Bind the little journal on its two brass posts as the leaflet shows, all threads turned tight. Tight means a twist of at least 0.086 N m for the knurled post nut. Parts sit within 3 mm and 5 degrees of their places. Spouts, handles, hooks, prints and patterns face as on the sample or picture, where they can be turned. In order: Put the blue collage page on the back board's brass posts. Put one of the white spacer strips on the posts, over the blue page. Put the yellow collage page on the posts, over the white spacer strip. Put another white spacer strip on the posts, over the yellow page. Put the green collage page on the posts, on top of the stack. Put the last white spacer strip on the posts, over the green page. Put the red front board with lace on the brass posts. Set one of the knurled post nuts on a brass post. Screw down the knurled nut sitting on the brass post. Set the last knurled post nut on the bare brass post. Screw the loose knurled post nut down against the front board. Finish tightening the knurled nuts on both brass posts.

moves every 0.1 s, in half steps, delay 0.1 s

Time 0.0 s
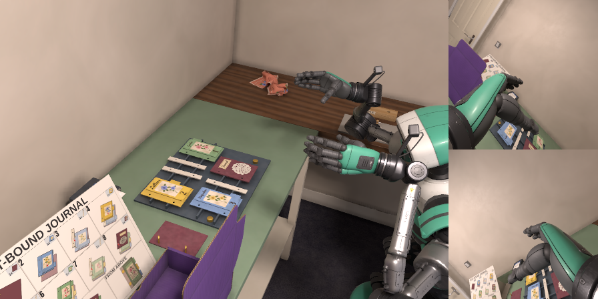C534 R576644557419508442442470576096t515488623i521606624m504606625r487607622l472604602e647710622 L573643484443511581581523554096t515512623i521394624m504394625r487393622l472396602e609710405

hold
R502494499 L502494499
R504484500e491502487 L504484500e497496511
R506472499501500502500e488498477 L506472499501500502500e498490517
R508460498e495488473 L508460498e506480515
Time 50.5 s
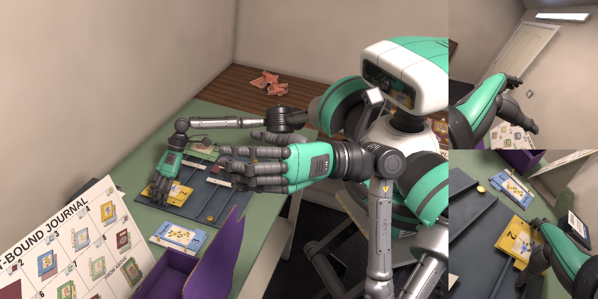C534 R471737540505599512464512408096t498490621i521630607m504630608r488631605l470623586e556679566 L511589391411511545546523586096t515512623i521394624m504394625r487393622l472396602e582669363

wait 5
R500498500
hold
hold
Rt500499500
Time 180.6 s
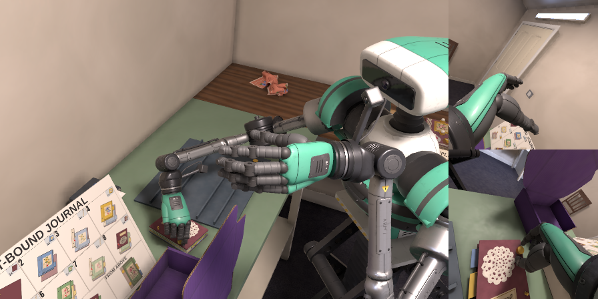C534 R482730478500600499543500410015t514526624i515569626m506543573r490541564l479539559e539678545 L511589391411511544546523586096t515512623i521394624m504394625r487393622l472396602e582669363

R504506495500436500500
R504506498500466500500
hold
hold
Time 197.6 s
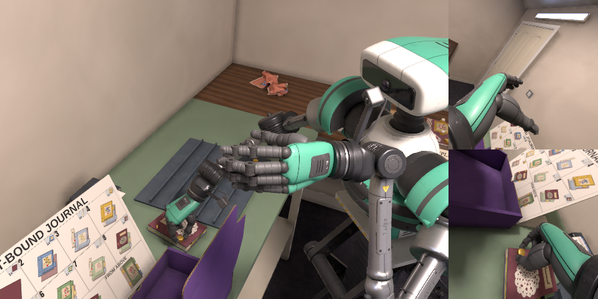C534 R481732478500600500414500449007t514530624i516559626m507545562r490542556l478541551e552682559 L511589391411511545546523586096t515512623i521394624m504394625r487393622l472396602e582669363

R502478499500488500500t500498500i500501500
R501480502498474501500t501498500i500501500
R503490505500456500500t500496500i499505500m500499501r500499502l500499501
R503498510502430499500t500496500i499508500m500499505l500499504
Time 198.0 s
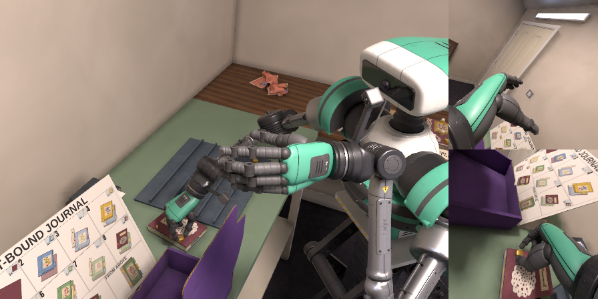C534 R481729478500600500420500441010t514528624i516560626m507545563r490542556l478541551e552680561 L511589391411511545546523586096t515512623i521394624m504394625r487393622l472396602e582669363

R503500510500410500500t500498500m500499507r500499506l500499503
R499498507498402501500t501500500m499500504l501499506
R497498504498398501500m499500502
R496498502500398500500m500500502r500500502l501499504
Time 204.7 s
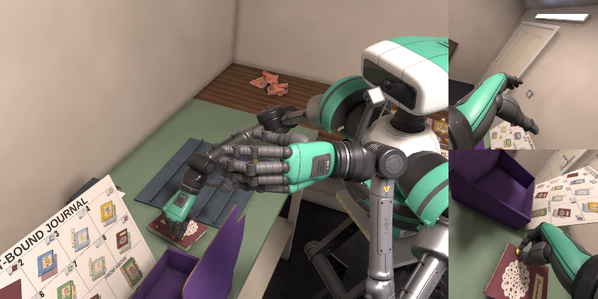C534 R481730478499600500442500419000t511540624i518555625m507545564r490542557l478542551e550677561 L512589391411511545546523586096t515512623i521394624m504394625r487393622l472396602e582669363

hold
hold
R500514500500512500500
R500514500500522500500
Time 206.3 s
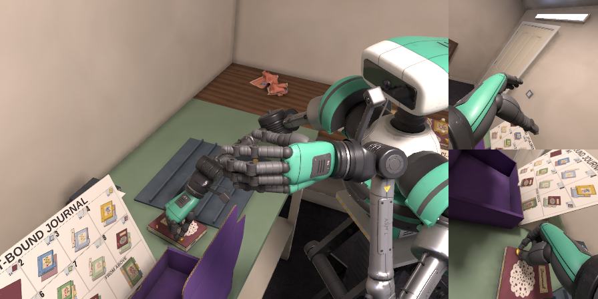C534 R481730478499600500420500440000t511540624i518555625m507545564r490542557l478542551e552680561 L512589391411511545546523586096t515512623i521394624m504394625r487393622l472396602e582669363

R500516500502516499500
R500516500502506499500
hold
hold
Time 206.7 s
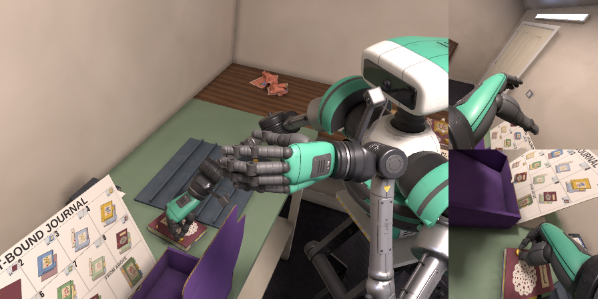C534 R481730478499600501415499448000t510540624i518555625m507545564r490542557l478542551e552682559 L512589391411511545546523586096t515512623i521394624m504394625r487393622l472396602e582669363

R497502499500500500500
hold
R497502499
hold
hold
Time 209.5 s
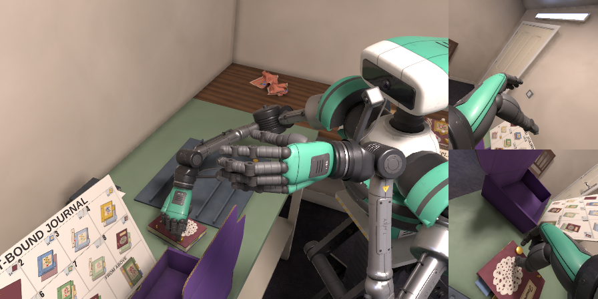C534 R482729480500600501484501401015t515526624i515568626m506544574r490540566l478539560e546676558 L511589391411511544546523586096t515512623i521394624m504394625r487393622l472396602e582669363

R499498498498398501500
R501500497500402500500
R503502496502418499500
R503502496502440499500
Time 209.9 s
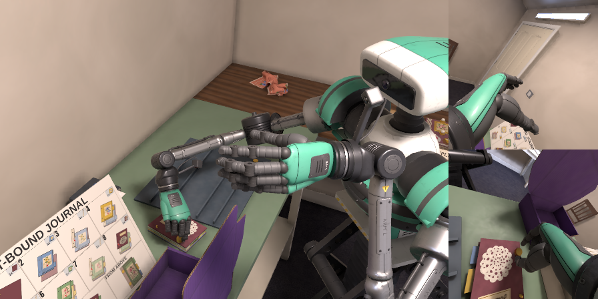C534 R481728480500600499553500415015t515526624i515568626m506544574r490540566l478539560e535674542 L511589391411511544546523586096t515512623i521394624m504394625r487393622l472396602e582669363

R502502499501466502500
R500500500501488502500
R501500502
hold
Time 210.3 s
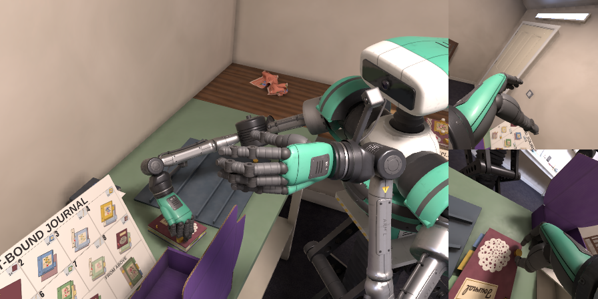C534 R481729479499600500575500433015t515526624i515568626m506544574r490540566l478539560e531672533 L511589391411511545546523586096t515512623i521394624m504394625r487393622l472396602e582669363

Rt500503500i500495500
R497502499t500505500i500493500
Rt500505500i500493499
R498502501t500505500i500495499
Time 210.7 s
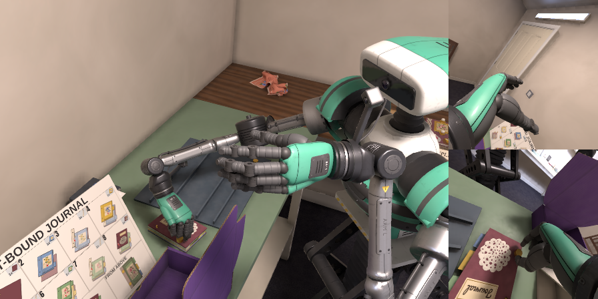C534 R481729479500600500574500433011t515528624i515565626m506544574r490540566l478539560e531672533 L511589391411511545546523586096t515512623i521394624m504394625r487393622l472396602e582669363

Rt500502500
R500502500t500505498i501493498l501500499
R500504500t500502500i500499500l501500500
R500506500t501506499i501496499l500500499
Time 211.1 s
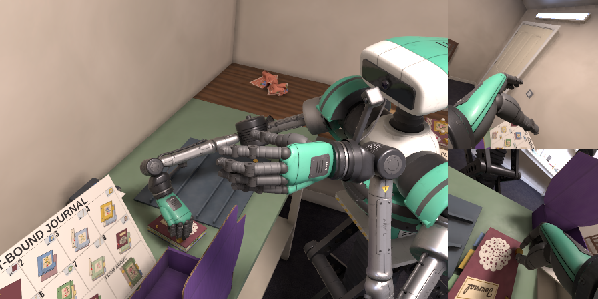C534 R481729479500600500574500433003t515533624i516559625m506544574r490540566l478539560e531671533 L511589391411511545546523586096t515512623i521394624m504394625r487393622l472396602e582669363

R500508500t501512496i502490496m500500497r500500498l500500498
Rt502519493i503482493r500500497l501500497
Rt499496501i499504501m500500501r500500501l500500501
Rt499495502i499505502m500500502
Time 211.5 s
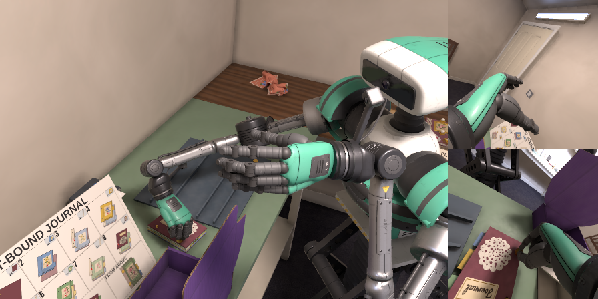C534 R481730479500600500574500433000t516538623i516556624m506544572r490540564l479539558e531672532 L511589391411511545546523586096t515512623i521394624m504394625r487393622l472396602e582669363

Rt499494502i499506502l500500502
Rt500499501i500502501m500500501
Rt500505500i500496500
R500506500t500501500
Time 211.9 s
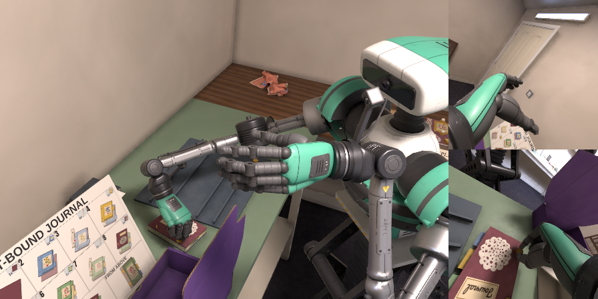C534 R481730479499600500574500433002t515534624i516559625m506544574r490540566l479539560e531672532 L511589391411511545546523586096t515512623i521394624m504394625r487393622l472396602e582669363

R500508500i500495500
R501510502500502500500i501494500
R499510503500516500500t501507498i501495498
R499510503502530499500t501516495i502487495m500500498r500500498l500501498
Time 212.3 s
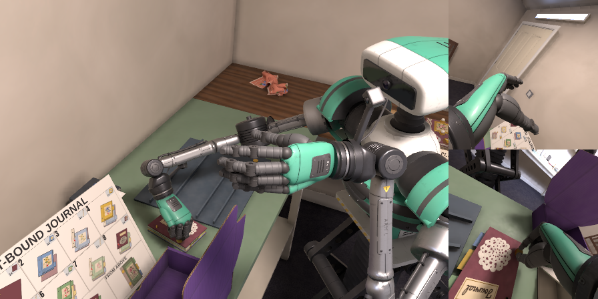C534 R481730479499600500574500433001t515534625i516555626m506543574r490540566l479539560e531672532 L512589391411511545546523586096t515512623i521394624m504394625r487393622l472396602e582669363

R499510503502538499500t503525491i504479490m500500497r500500497l501500497
R499510503500540500500t503525490i504477489m500500497
R498510501500540500500m500500497r500500497l501500497
R498510501500540500500t504523491m500500497r500500497
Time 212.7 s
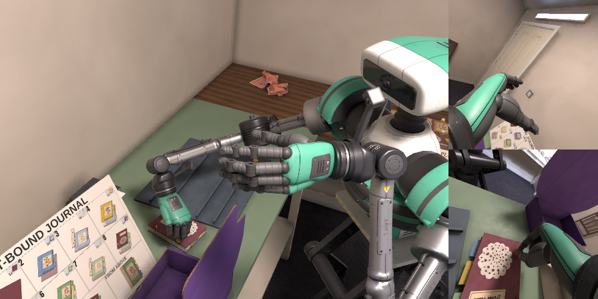C534 R481730479499600500556500417000t514538624i517554626m506544572r490540563l479539557e535674539 L512589391411511545546523586096t515512623i521394624m504394625r487393622l472396602e582669363

R499510503500540500500m500500497l500500498e520506539
R499510503500538500500m500500497r500500497l500500498
R499510503499524498500
Rm500500497r499500497l500501498
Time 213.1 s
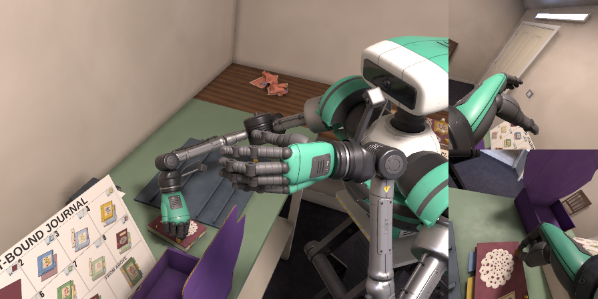C534 R481730479499600500532500405000t513539624i518554626m506544568r491540560l479539554e539676547 L512589391411511545546523586096t515512623i521394624m504394625r487393622l472396602e582669363

R499510503502502499500
Rm500500497r500501498l500501498
hold
R499510503500502500500
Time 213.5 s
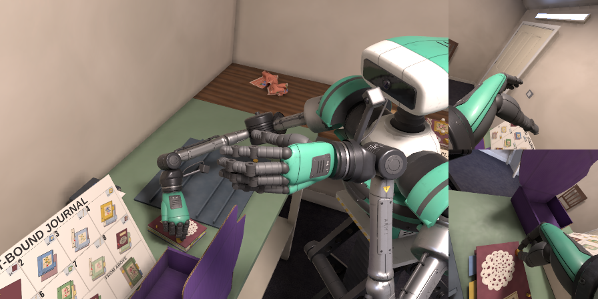C534 R481730479500600500528500404000t512539624i518554626m506544564r490540557l479540552e539676547 L511589391411511545546523586096t515512623i521394624m504394625r487393622l472396602e582669363

R499512503500512500500m500501499r499501499l500501499
R499514503502524499500
R499514503502530499500
R499514503502532499500r500502499
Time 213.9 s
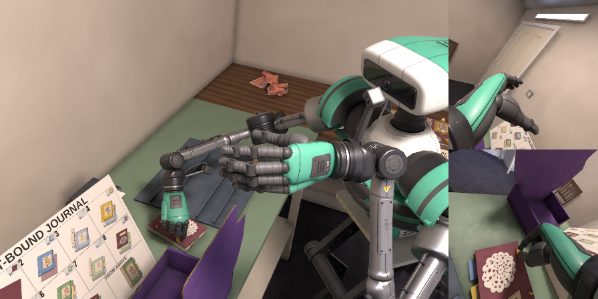C534 R481730478500600500518500402000t512539624i518554626m506545563r490541556l478541551e540676549 L512589391411511545546523586096t515512623i521394624m504394625r487393622l472396602e582669363

R499514503500532500500
R499514503500528500500
R499514503502518499500
hold
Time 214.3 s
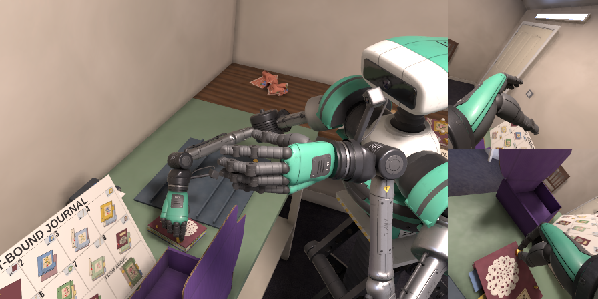C534 R481730478499600499499499400000t512539624i518554626m506545563r490543556l478542551e544677554 L512589391411511545546523586096t515512623i521394624m504394625r487393622l472396602e582669363

hold
R499514503500512500500
R499514503500524500500
R499514503502530499500
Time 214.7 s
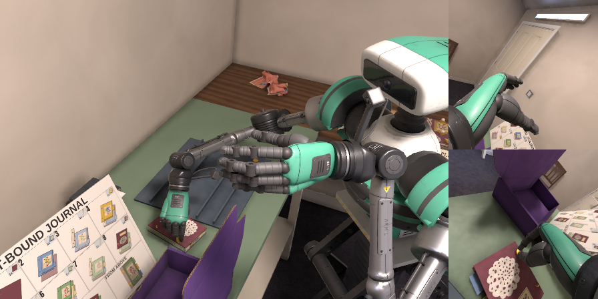C534 R481730478499600500491499400000t512539624i518554626m506545563r490543556l478542551e544677555 L512589391411511545546523586096t515512623i521394624m504394625r487393622l472396602e582669363

R499514503501532497500
R499514503501532497500
R499514503502530499500
R499514503500518500500
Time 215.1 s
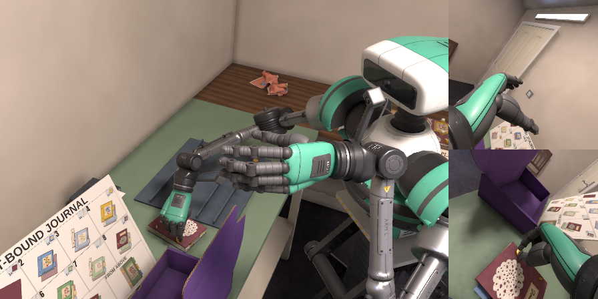C534 R481730478500600500470500405000t511539624i518554626m506545563r490543556l478542551e547677558 L512589391411511545546523586096t515512623i521394624m504394625r487393622l472396602e582669363

R499514503500508500500
hold
hold
R499516503502514499500
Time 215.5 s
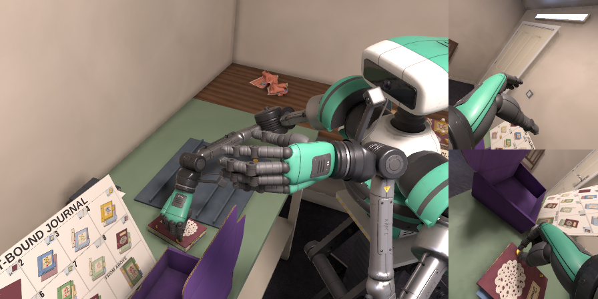C534 R481730478499600499464499407000t511539624i518554626m506545563r490543556l478542551e548677559 L512589391411511545546523586096t515512623i521394624m504394625r487393622l472396602e582669363

R499516503502528499500
R499516503501534497500
R499516503501532497500
R499516503502522499500
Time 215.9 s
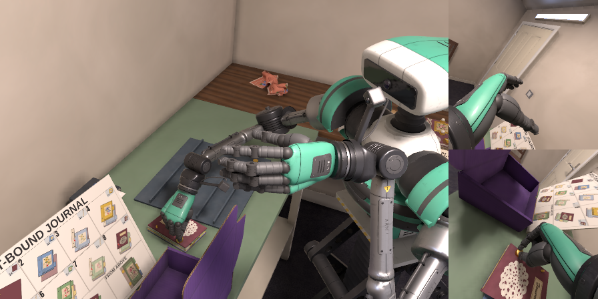C534 R481730478499600500448499414000t510539624i518553625m506545563r490543556l478542551e549677560 L512589391411511545546523586096t515512623i521394624m504394625r487393622l472396602e582669363

hold
hold
hold
R498502501500500500500
hold
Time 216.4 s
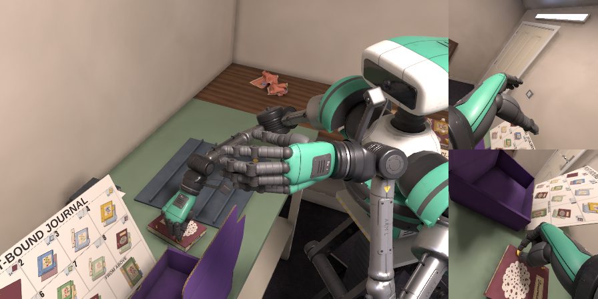C534 R481730478499600500443499418000t509539624i518553625m506545563r490543556l478542551e550678561 L512589391411511545546523586096t515512623i521394624m504394625r487393622l472396602e582669363

hold
R498502501
hold
R500500500
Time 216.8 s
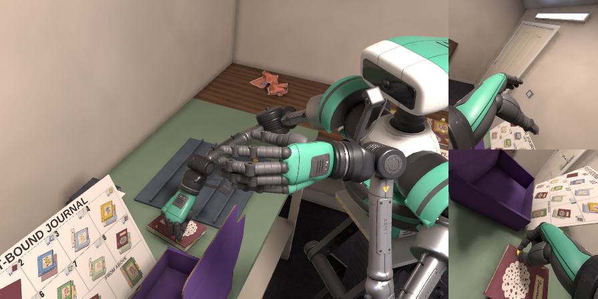C534 R481730478499600500443499418000t509539624i518553625m506545563r490543556l478542551e550678561 L511589391411511545546523586096t515512623i521394624m504394625r487393622l472396602e582669363

hold
hold
hold
R499508503500494500500
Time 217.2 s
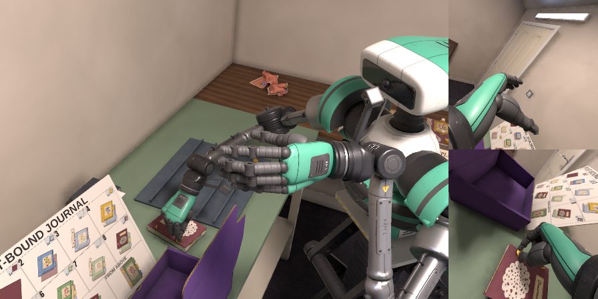C534 R481730478499600500443499418000t509539624i518553625m506545563r490543556l478542551e550678561 L511589391411511545546523586096t515512623i521394624m504394625r487393622l472396602e582669363

R500514504501490497500t507515494i501485493m500500502r500499502l500499501
R500512504t506500499i499500498m500500506r500499503l501498505
R500510504t505489501i498512500m500497508r500499506
R500506504t506486501i498515500m500499508r500499505l501499507
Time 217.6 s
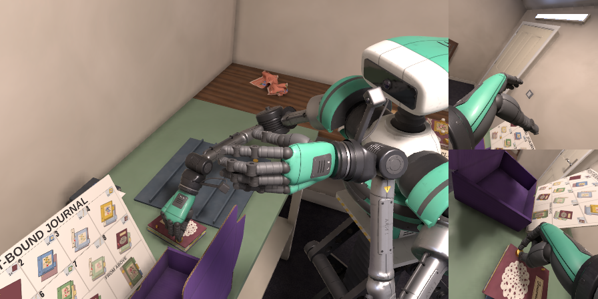C534 R481730478500600500447500415000t510538623i518555625m506544567r490542558l479540553e549678560 L512589391411511545546523586096t515512623i521394624m504394625r487393622l472396602e582669363

R501502502t505485502i497516501m500499504
Rt503489500m500500502r500500502
R502496499t500498500i499501500m500501502r500500502
Rt499501500r500500502l500500501
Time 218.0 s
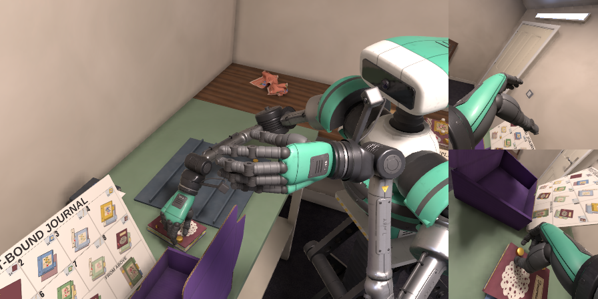C534 R481731478500600500447500415019t516523624i515571625m506543573r490541563l479539559e550678561 L511589391411511545546523586096t515512623i521394624m504394625r487393622l472396602e582669363

R500498500t499503500i500497500r500500502
Rt499499500i500501500
R500490500i500501500r500499501
R500478500r500499501
R500454500
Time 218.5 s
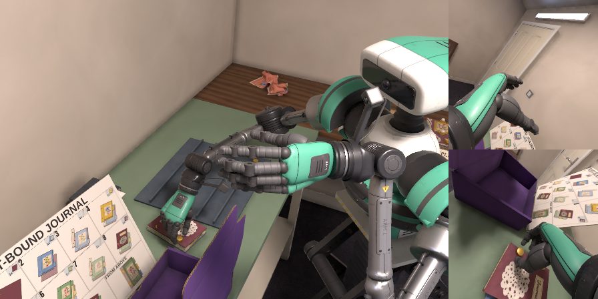C534 R481730478500600500447500415017t515524624i515570625m506544574r490541565l479539560e549677561 L511589391411511545546523586096t515512623i521394624m504394625r487393622l472396602e582669363

R500438500
R500436500
R502450499500498500500
R502472499
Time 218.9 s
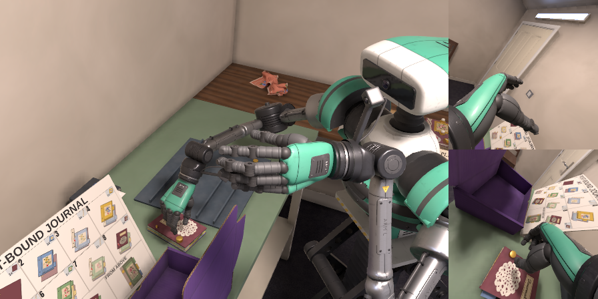C534 R481719478500600500447500415019t515523624i515570625m506544574r490540566l479539560e548674562 L511589391411511545546523586096t515512623i521394624m504394625r487393622l472396602e582669363

hold
hold
hold
R500506500500482500500t500501500i500499500
